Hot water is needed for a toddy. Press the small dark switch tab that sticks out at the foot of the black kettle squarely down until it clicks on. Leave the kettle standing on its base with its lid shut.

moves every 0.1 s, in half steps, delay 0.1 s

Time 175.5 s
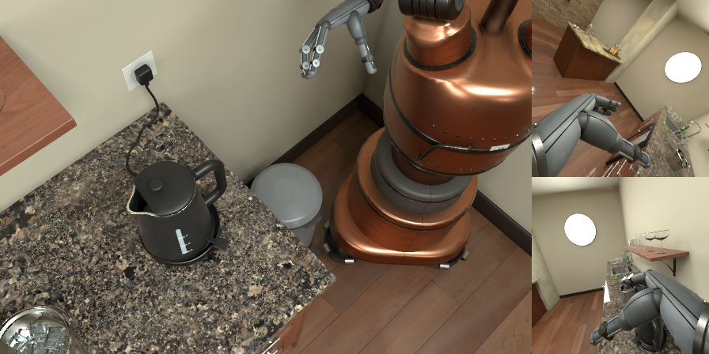C562 R532669384510548413403484480081t513490603i518589604m503590605r489590602e580627497 L641695338401506485484474595081t513510603i518411604m503411605r489410602e698631417

hold
Rt506503501i500503499m500501500
Rt531522501i501508497m500508499r500503499
Rt549548489i503521488m500521494r499511496
Rt542569472i504526481m500528489r497523487
Rt509575461i504523481m500525486r496526483
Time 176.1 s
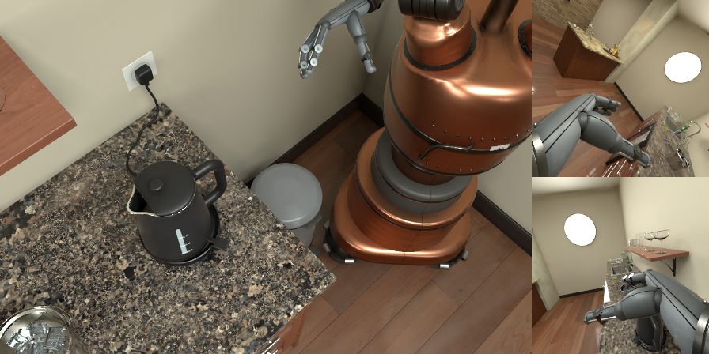C562 R532669384510548413403484480077t543509604i519598601m503599604r489594601e580627497 L641695338401506485484474595081t513510603i518411604m503411605r489410602e698631417

Rt489553469i502512488m500518487
Rt482528484i501504496m501508493r499508493
Rt491508496i499500500m500501499r500503497
Rt495496504i494480515m500478513r500492507
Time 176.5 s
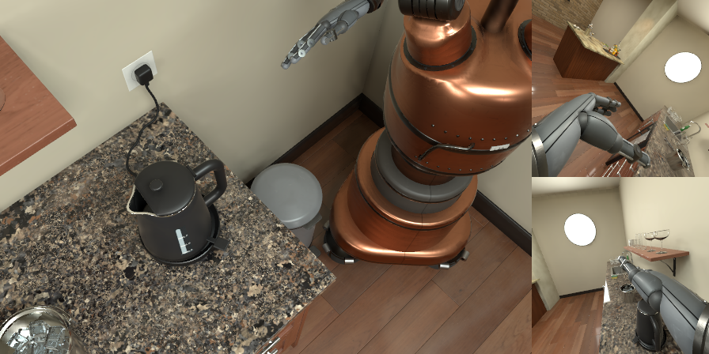C562 R532669384510548413403484480027t554582565i522617585m503626589r486619585e580627497 L641695338401506485484474595081t513510603i518411604m503411605r489410602e698631417

Rt492483510i492451523m500439513r502457517
Rt484471509i494433517m501418483r505423500
Rt475463500i498447506m502437461r505428466
Rt477471495i500471498m501472462r503458458
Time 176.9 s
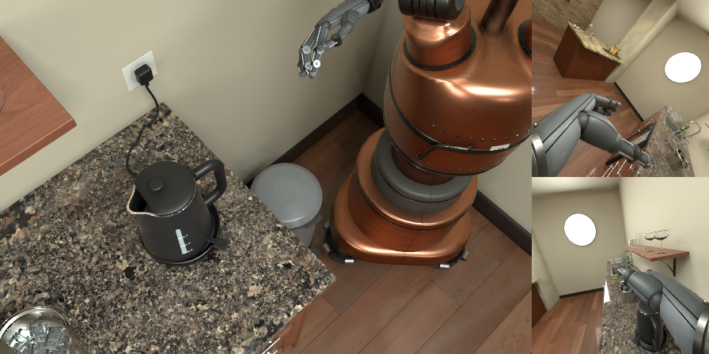C562 R532669384510548413403484480000t542569574i514574608m504565601r488575601e580627497 L641695338401506485484474595081t513510603i518411604m503411605r489410602e698631417

Rt484480494m501494482
Rt492490497i500497499
Rt496497497i500497499m500500498r500500495
R495508497504502501500t499499499i500497499m500500499
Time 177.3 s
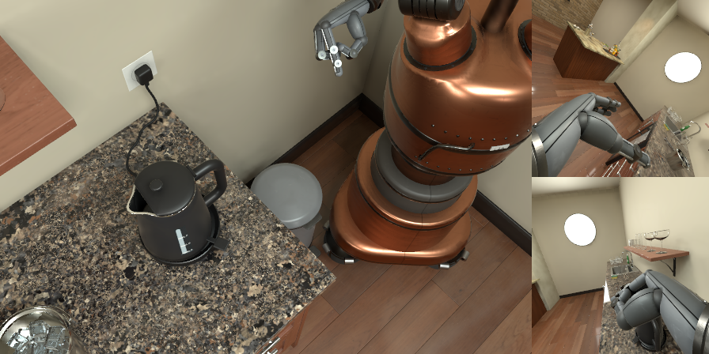C562 R532669384510548413403484480000t520539569i514544606m505536563r491533559e580627497 L641695338401506485484474595081t513510603i518411604m503411605r489410602e698631417

R489520492509504503500t499499499i500499500
R481536483515504506500
R470556475520506509500t499500499
R462570468522508511500
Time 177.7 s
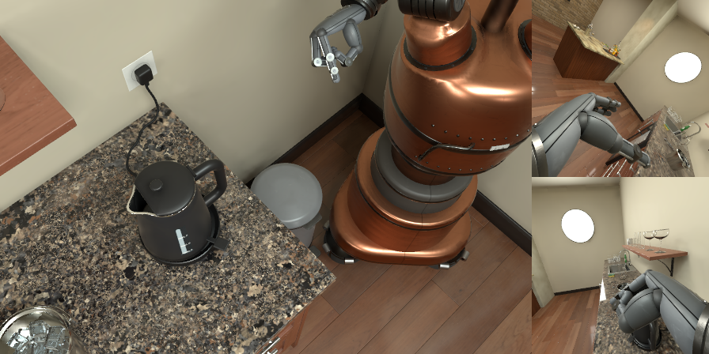C562 R530673383507553416403483481000t519537568i514541605m505537562r491534556e579625491 L642695338401506485484474595081t513510603i518411604m503411605r489410602e698631417

R458578466524510508500i500499500
R456580467524510508500
R458580466524508510500
R458580468524508510500
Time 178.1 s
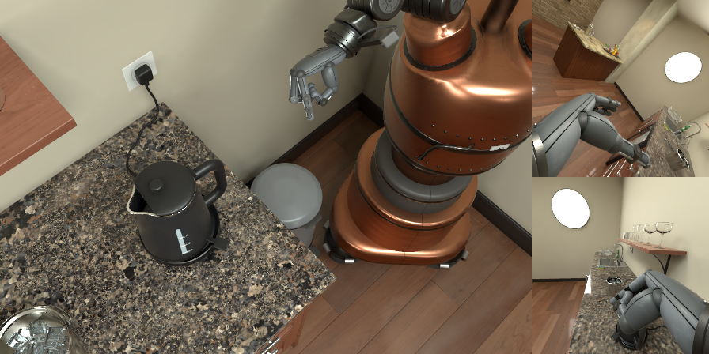C562 R520693375496569428404478484000t518537567i515539604m505537562r491534556e565621466 L641695338401506485484474595081t513510603i518411604m503411605r489410602e698631417

R458580468522510509500
R458580468522510509500
R458582468524508510500
R458582468524508510500
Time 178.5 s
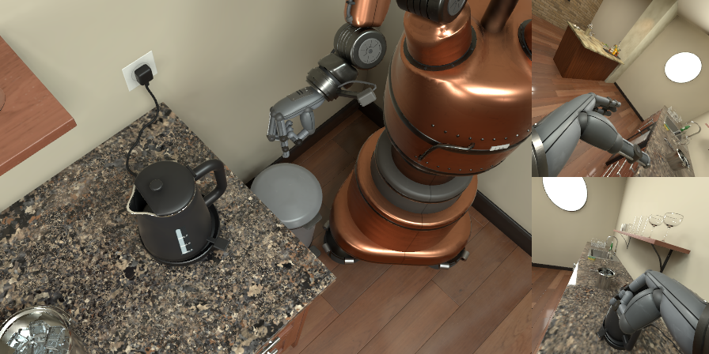C562 R510711368487580441405474486000t518537567i515539604m505537562r491534556e550627447 L641695338401506485484474595081t513510603i518411604m503411605r489410602e698631417

R459582470524508508500
R459584472522508509500
R461584472522510511500
R461584474524510510500
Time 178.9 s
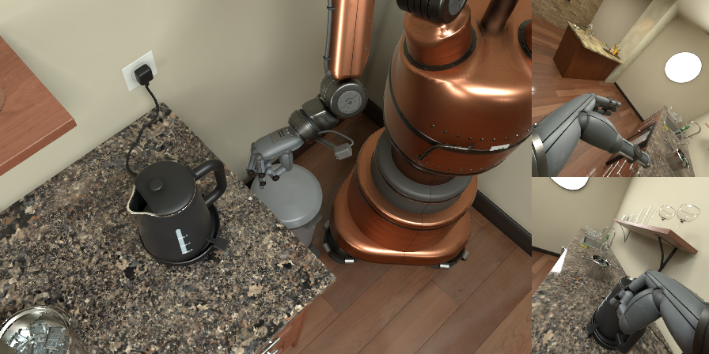C562 R502728362479587455406470487000t518537567i515539604m505537562r491534556e541635434 L641695338401506485484474595081t513510603i518411604m503411605r489410602e698631417

R461584474524508508500
R462586476522508509500
R464586479522508509500
R467580485522508511500
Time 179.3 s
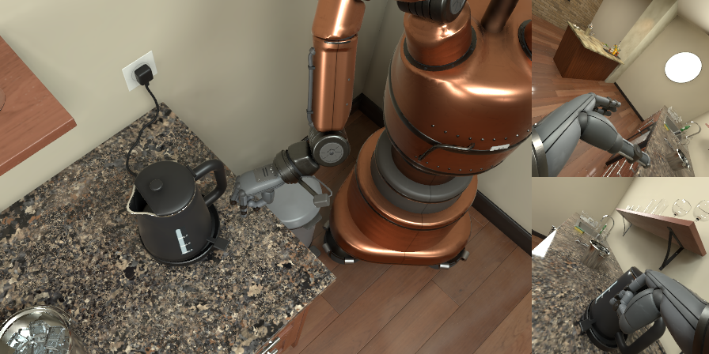C562 R493747357470591473407466487000t518537567i515539604m505537562r491534556e535651417 L641695338401506485484474595081t513510603i518411604m503411605r489410602e698631417

R474570490522508511500e490572451
R483556495520508509500
R488540498515506506500
R494522499509502503500
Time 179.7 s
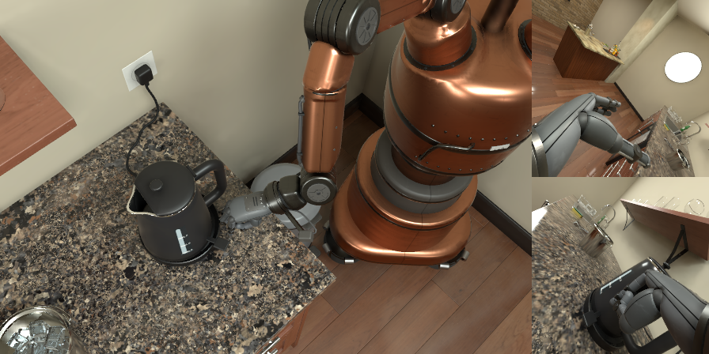C562 R487763355462592490409461487000t518537567i515539604m505537562r491534556e533666406 L641695338401506485484474595081t513510603i518411604m503411605r489410602e698630417

hold
R500498502 L500498502
hold
hold
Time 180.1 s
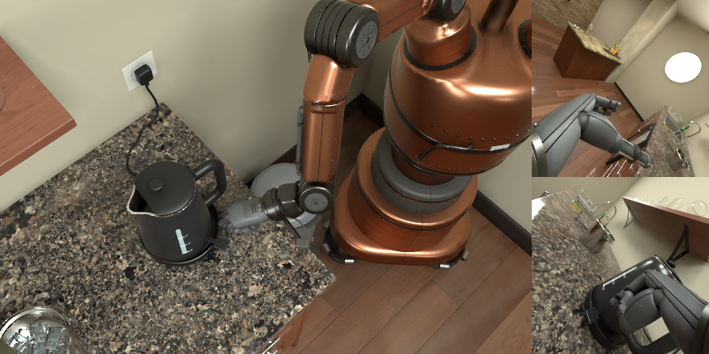C562 R486766355461592494409460486000t518537567i515539604m505537562r491534556e533669404 L641695338401506485484474595081t513510603i518411604m503411605r489410602e698630417

hold
R492510503
R486520504
R483534507
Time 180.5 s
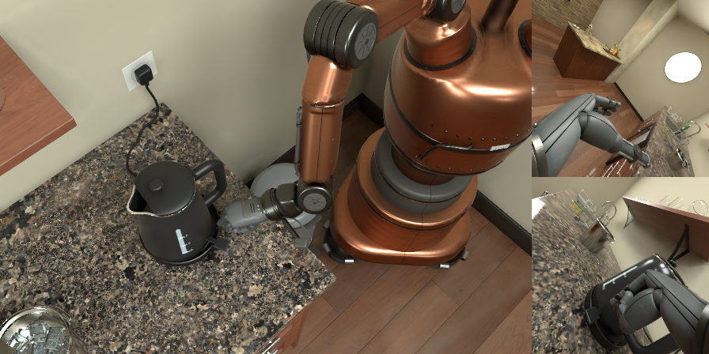C562 R485767355461592494409460486000t518537567i515539604m505537562r491534556e533670404 L641695338401506485484474595081t513510603i518411604m503411605r489410602e698630417

R481542507
R486542504
R494534503
R498528502
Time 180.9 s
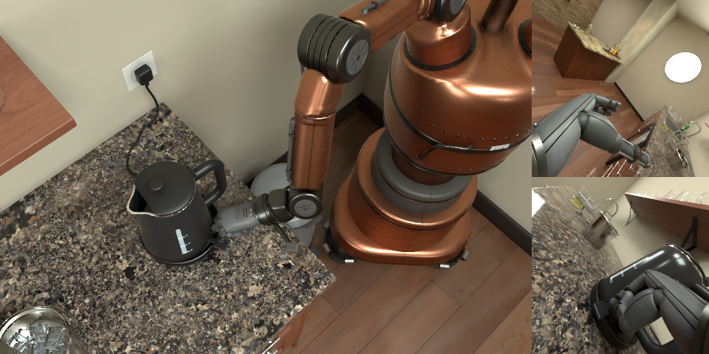C562 R482776356461592494409460486000t518537567i515539604m505537562r491534556e531677402 L641695338401506485484474595081t513510603i518411604m503411605r489410602e698630417

R500522500
R500520500
R500518502
R500516502
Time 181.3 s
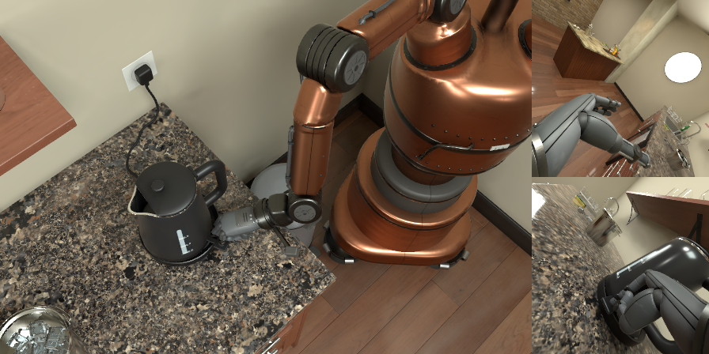C562 R482780356461592494409460486000t518537567i515539604m505537562r491534556e531682401 L641695338401506485484474595081t513510603i518411604m503411605r489410602e698630417

R498518502i500501500
hold
hold
hold
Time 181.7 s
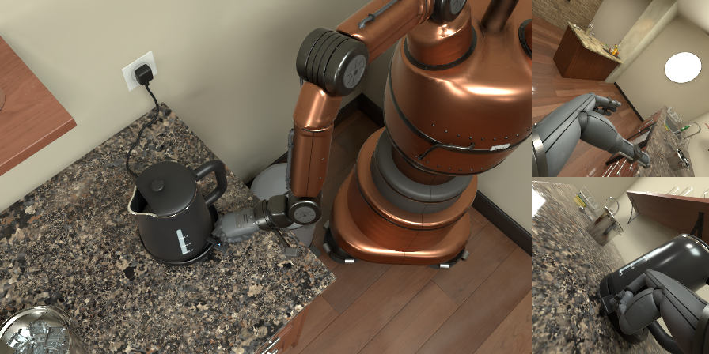C562 R482783356460592494409460486000t518537567i515539604m505537562r491534556e531684400 L642695338401506485484474595081t513510603i518411604m503411605r489410602e698630417

R500490500
R504472499
R518446497
R532428497
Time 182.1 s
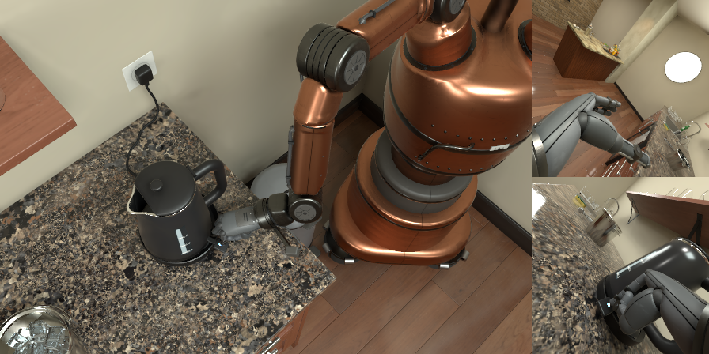C562 R483777356461592494409460486000t518537567i515538604m505537562r491534556e532678401 L641695338401506485484474595081t513510603i518411604m503411605r489410602e698630417

R552424494e518436511
R564432492
R571442489
R569454489
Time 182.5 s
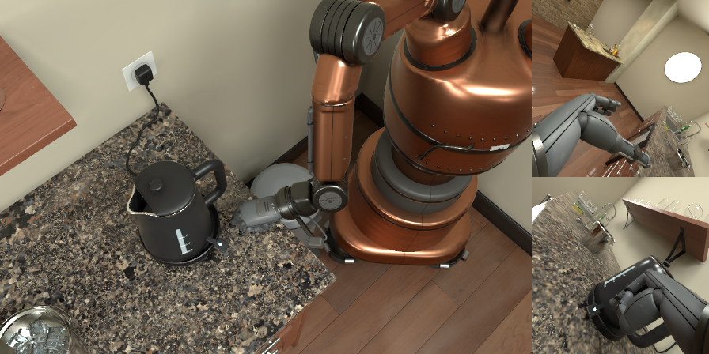C562 R494763355461592493409460486000t518537567i515538604m505537562r491534556e535667403 L641695338401506485484474595081t513510603i518411604m503411605r489410602e698631417

R556470493
R538482496
R520492497
hold
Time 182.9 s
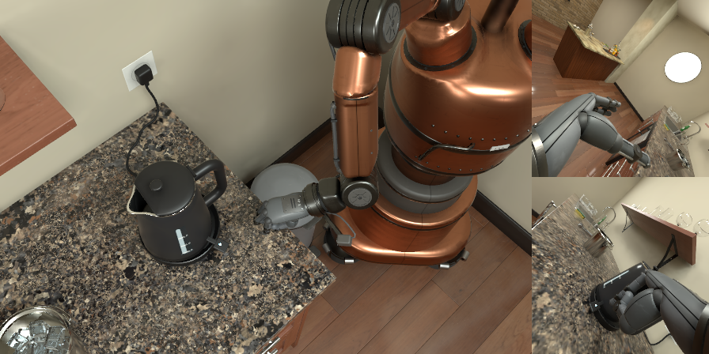C562 R505757353461592494409460486000t518537567i515538604m505537562r491534556e540661403 L641695338401506485484474595081t513510603i518411604m503411605r489410602e698631417

R500500500
hold
Ri500501500
Rt500500507i499508503m500500504
Rt498493524i499522504m499501517r500499511
Rt496473536i499539503m498524537r499506531
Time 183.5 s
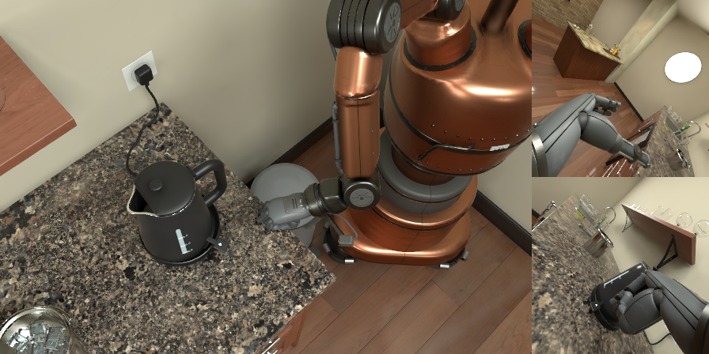C562 R505757353461592494409460486000t518537571i515541605m505536565r491534556e541661402 L641695338401506485484474595081t513510603i518411604m503411605r489410602e698631417

Rt496458529i502543499m499546537r498537545
Rt497460512i502528497m499544523r498552535
Rt499476500i503516496m500529506r499544515
Rt499489498i502508498m500516500r501522500
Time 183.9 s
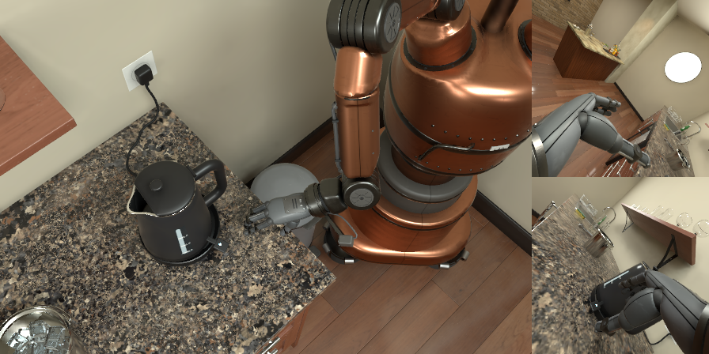C562 R505757353461592494409460486071t513497605i516582606m503579606r489572604e540661402 L641695338401506485484474595081t513510603i518411604m503411605r489410602e698631417

Rr500512498
hold
Rm500501500
hold
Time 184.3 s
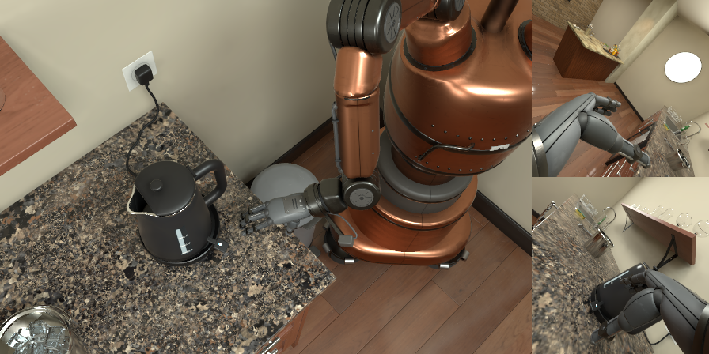C562 R505757353461592494409460486081t513490603i517588604m503590605r489590603e541661402 L641695338401506485484474595081t513510603i518411604m503411605r489410602e698631417

hold
hold
hold
hold
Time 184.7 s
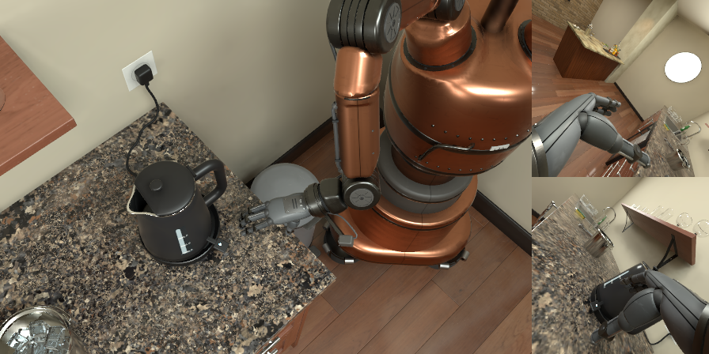C562 R505757353461592494409460486081t513490603i517589604m503590605r489590603e540661402 L641695338401506485484474595081t513510603i518411604m503411605r489410602e698631417

hold
hold
hold
hold
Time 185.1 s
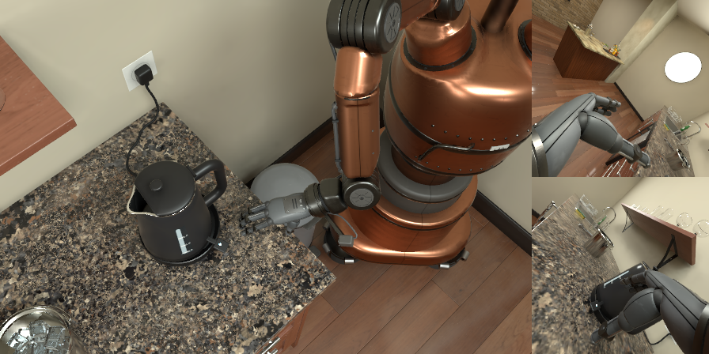C562 R505757353461592494409460486081t513490603i517589604m503590605r489590603e540661402 L641695338401506485484474595081t513510603i518411604m503411605r489410602e698631417

done
